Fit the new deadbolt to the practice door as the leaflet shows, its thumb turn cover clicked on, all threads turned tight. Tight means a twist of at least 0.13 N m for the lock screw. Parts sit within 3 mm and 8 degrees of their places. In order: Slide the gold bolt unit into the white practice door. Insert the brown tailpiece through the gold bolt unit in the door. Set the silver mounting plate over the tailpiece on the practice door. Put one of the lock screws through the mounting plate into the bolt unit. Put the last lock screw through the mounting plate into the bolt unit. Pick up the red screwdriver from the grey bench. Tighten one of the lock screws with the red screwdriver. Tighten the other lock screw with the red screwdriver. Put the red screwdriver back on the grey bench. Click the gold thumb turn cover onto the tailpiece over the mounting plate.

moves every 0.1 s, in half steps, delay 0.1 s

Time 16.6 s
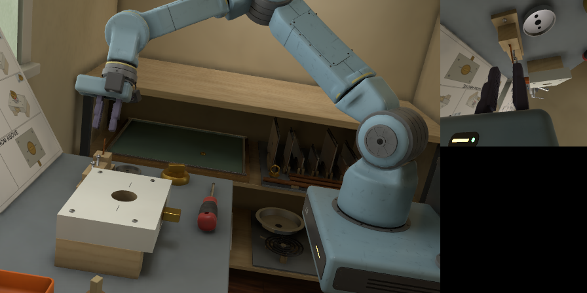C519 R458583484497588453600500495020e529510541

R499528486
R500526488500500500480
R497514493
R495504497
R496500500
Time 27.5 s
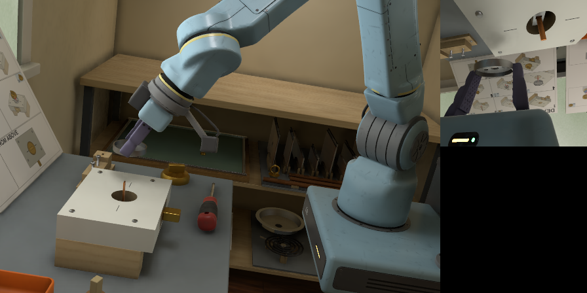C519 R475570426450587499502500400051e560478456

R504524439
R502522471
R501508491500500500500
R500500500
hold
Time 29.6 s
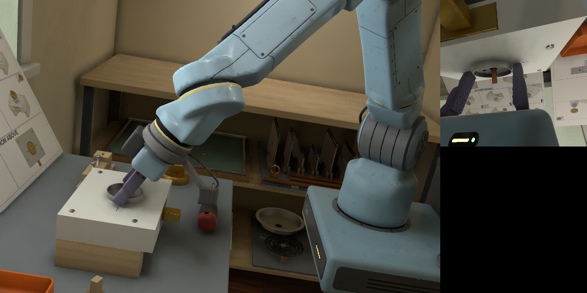C519 R476582411450586502497501400064e558487442

R497504501
R499504497
R498504496
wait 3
R506478499
R510454504501498498460
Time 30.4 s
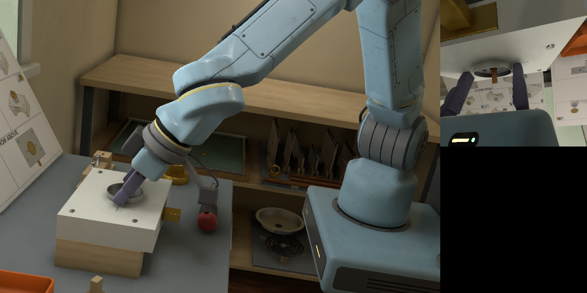C519 R476582412450586502497501400063e558487441

R503442533503486495460
R490452559505474491460
R483470567507464488464
R483486558510456487500
R481496554509454489500
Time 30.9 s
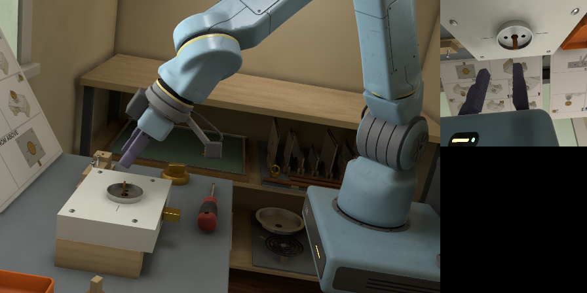C519 R476571421455589497515504401030e557479457

R481500554506454490500
R481502554505454489500
R480504551504454490500
R480506556504450493500
R479508557502448492500
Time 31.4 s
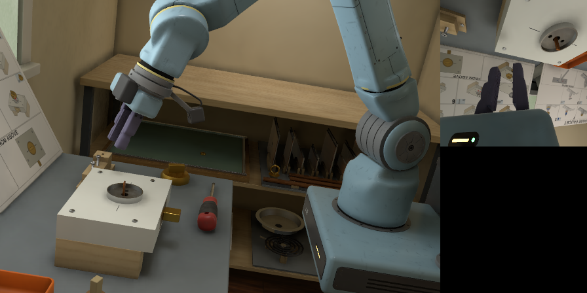C519 R471571436468594485555506417020e547479477

R477510556500448493500
R476512558499446494500
R478514559498444496500
R475518560494442499500
R471526562491442499500
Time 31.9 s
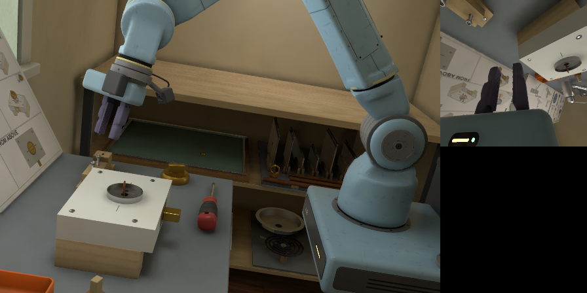C519 R465574451485595473589502454020e536485497

R470532564491446499500
R473544552493460500500
R481548531494478501500
R491532511499490502500
R497512505
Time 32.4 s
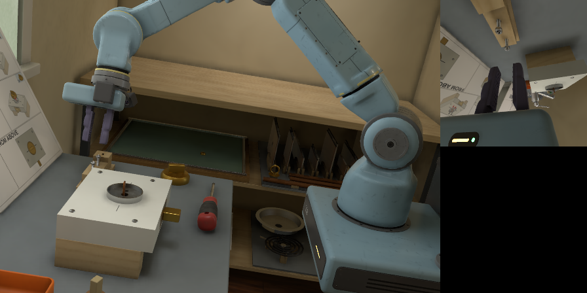C519 R458583465498593463600499494020e525499514

hold
hold
R501514494
R503528488497500501500
R502534485
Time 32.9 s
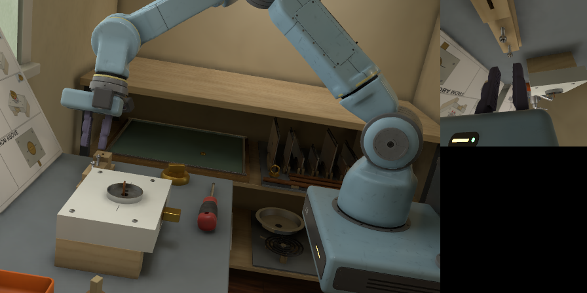C519 R458586466498593463600500495020e524500515

R500528488500500500480
R498516492
R494504499
hold
hold
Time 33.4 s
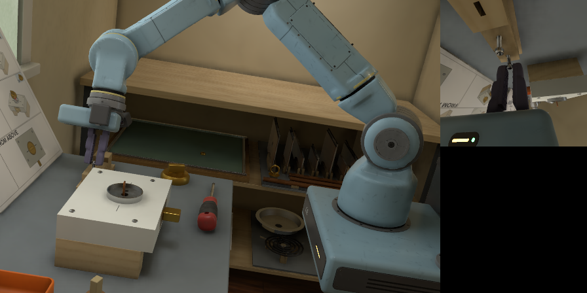C519 R457592463498593462600500495008e521503514

R500500500
hold
hold
hold
R500480500
R501456498
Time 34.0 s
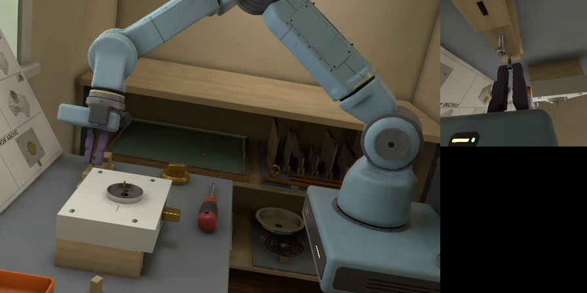C519 R457591463498593462600500495008e521503514

R503440495
R508436484
R521436454
R535438420
R543448400
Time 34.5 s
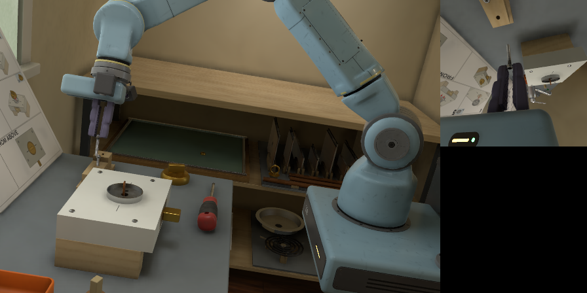C519 R460575456498593462600500495008e527496511

R546458394
R546468394
R548476391
R547486393
R544498398
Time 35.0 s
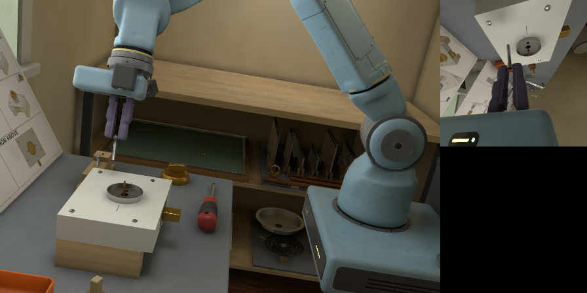C519 R473566427498593462600500495008e533488495

R529518429
R514534466
R505528489
hold
hold
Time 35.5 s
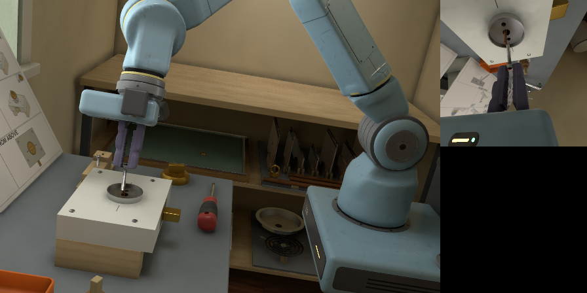C519 R478571414498593462600500495008e532489485

hold
R502506504499498497500
R503510507
R501510506499500497500
R500506500
R499506497
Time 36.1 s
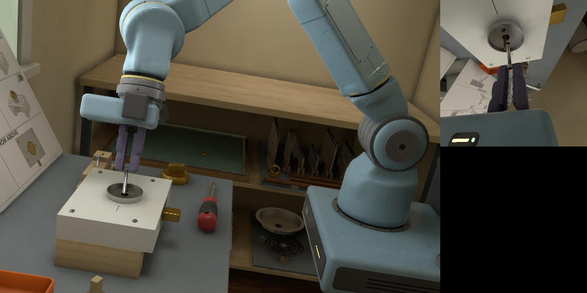C519 R479572415500593462600499496008e531490486

R498506496
R499504494
R499504494
R499506497
R500508500
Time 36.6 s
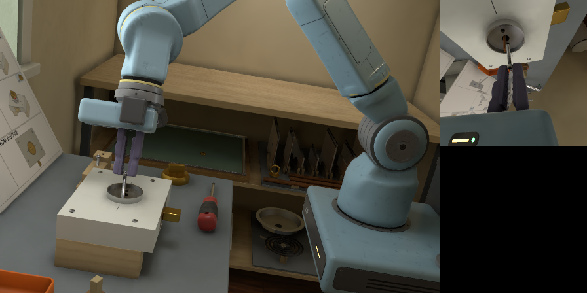C519 R478573414500593462600498496008e530491485

R501516503
R501526503
R499528502
R500524500
R500518500
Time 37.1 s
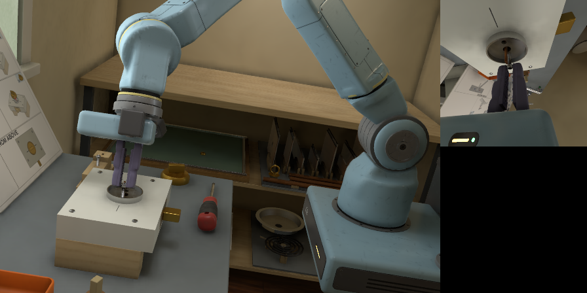C519 R478578414500592462600498496008e528493485

R500512500
R500506500
hold
hold
R500500500500500500510
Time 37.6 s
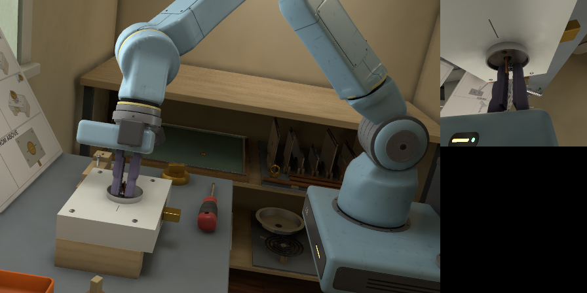C519 R478581414500592462600498496008e527494485

R500500500500500500504
hold
R500494500
R501488498
hold
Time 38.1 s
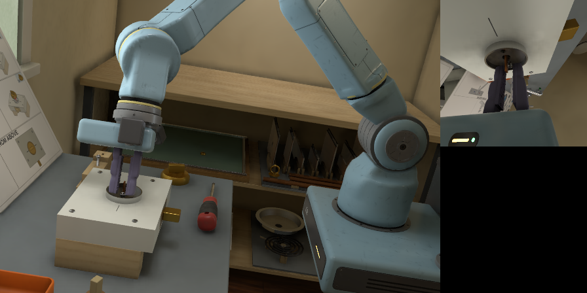C519 R478580414500592462600498496012e528493485

R500498500
hold
hold
R499474509
R495450523500500500508
R484450556
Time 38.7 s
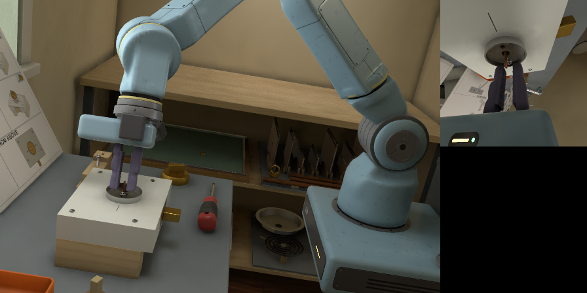C519 R478578415500593462600498496012e529492486

R473466587
R466484601
R466496606
R464508605502500501500
R465514607
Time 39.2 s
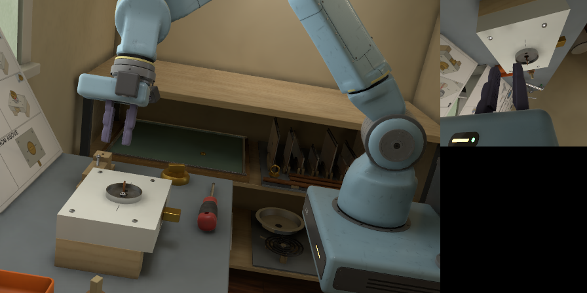C519 R472570437500592462600499496020e532489500

R464520605
R463524602
R464534597501500503500
R466542590
R475550564
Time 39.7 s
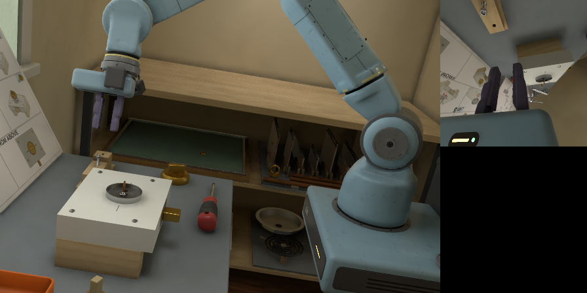C519 R462576465499593462600500495020e530494514

R483550536
R493530512
hold
hold
hold
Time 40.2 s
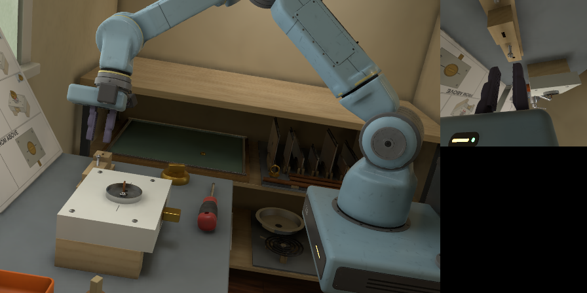C519 R458585475498593462600500495020e527500520

R502514492
R504528486
R500534484
R498528487500500500480
R498516492
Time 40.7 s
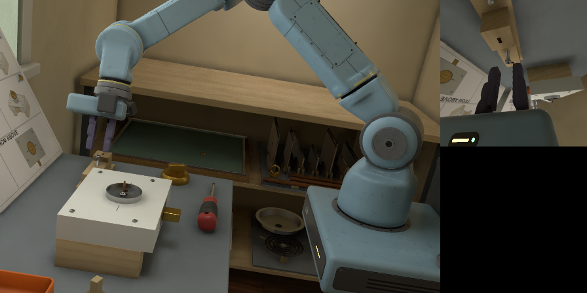C519 R458590473498593463600500495020e525502519

R497504498
hold
R497500501
hold
hold
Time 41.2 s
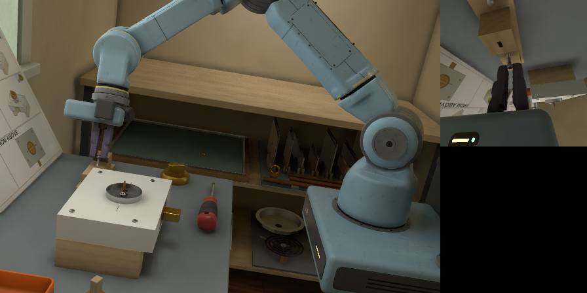C519 R458592472498593463600500496008e523503519

R500482500
R500460500
R502448497
R504444490
R514438466
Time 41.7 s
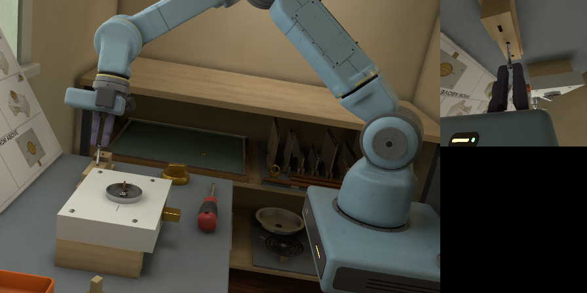C519 R458585471498593463600500495008e526499518

R526432438
R534440418
R538448408
R539460406
R541466403
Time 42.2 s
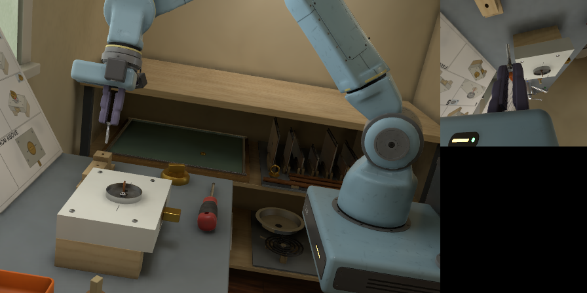C519 R465568454498593463600500495008e533490508

R542476401
R543484400
R541502403
R535518411
R523536444
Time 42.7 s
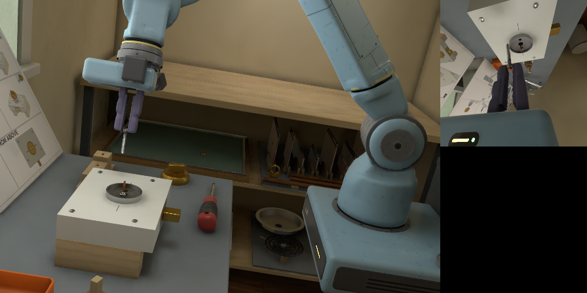C519 R476563428498593463600500495008e536485494

R508544479
R499532497
hold
hold
hold
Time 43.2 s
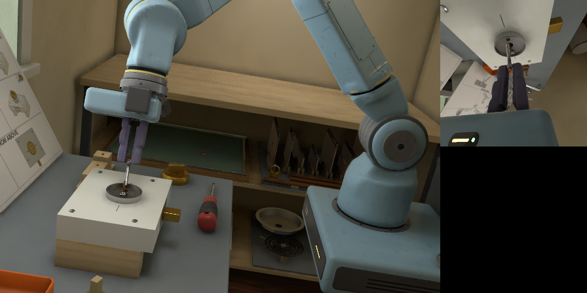C519 R478571420498593463600500495008e533488489

R501504506498500496500
R502508508497498493500
R499508506499498494500
R498508499
R500506496
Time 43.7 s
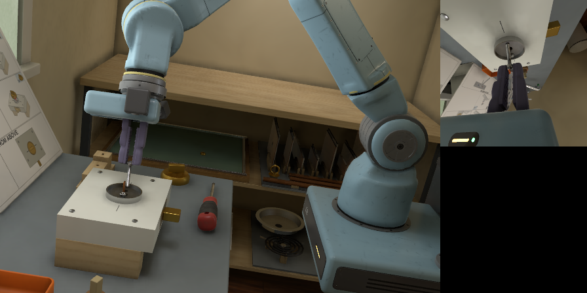C519 R479572421501592461600497496008e532489491

R499504497
R498504496
R499504494
R499506497
R500508500
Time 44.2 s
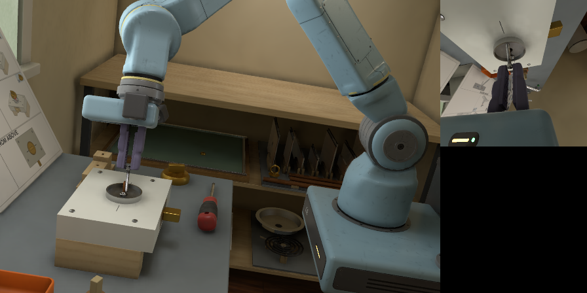C519 R478574420502592462600497496008e531490490

R501516503
R501526503
R501528503
R500526500
R501518498
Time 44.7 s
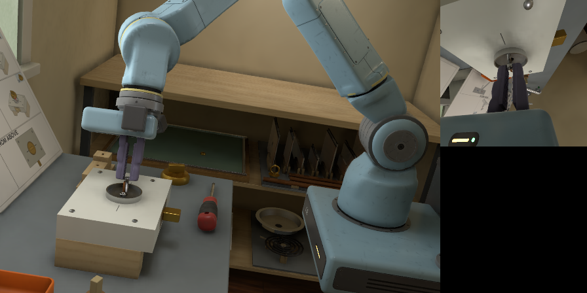C519 R479579420502592462600497496008e529492490

R500512500
R500506500
hold
hold
R500502500500500500510
R500502500500500500504
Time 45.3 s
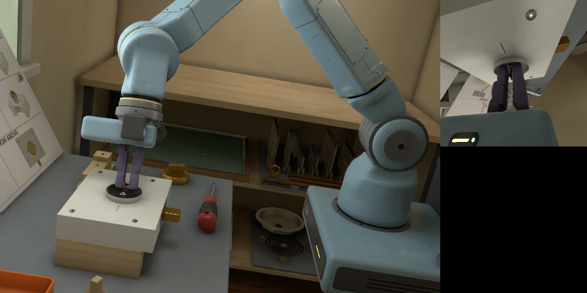C519 R479581420502592462600497496008e528493490

R500498500
R500490500
R502488501
hold
hold
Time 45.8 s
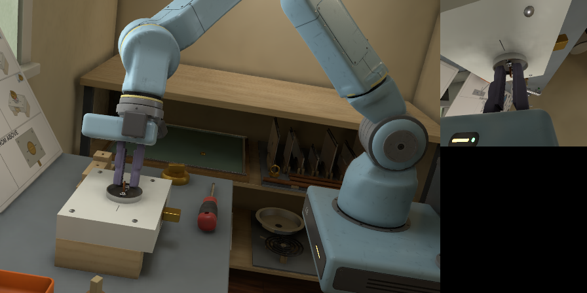C519 R479580420502592462600497496012e529492490

hold
R502472504502506497500
R506448509503516495536
R515450514505532489500
R522466518507548481500
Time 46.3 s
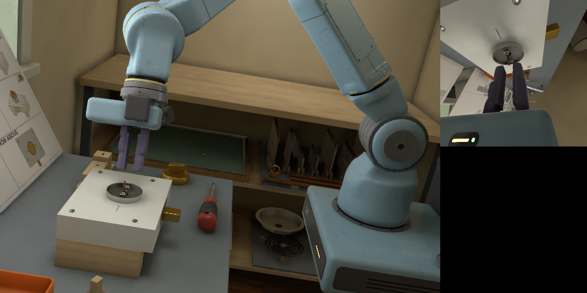C519 R480573422501593463599494488015e532489490

R523480516509556477500
R522488514508556479500
R519492514510556480500
R521494515509556482500
R522498514509558482500
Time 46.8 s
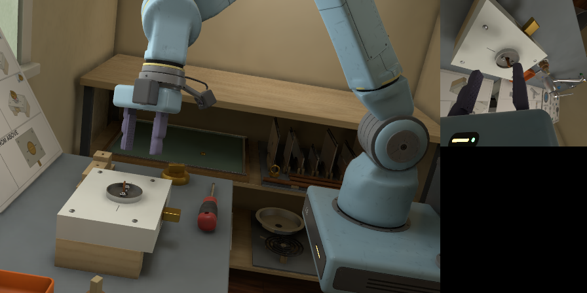C519 R486568426501595470577480439048e542481485

R521500515509558485500
R521502515509556485500
R521502515509556485500
R521504515509560485500
R520504513507558488500
